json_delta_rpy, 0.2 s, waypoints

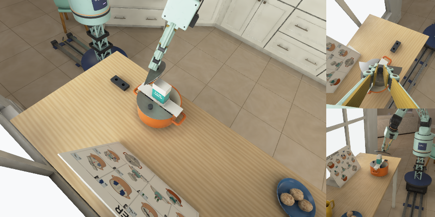R 927 -359 1109, -11 -36 -93, -45 85 -27, 20. Base. Camera 1190 -725 1539, -23 45 -86, 78 61 12

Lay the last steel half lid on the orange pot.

{"arm": {"position": {"x": 15.5, "y": 22.4, "z": 3.0}, "rotation": {"roll": -4.3, "pitch": 5.7, "yaw": 13.8}, "grip": 0.00}}
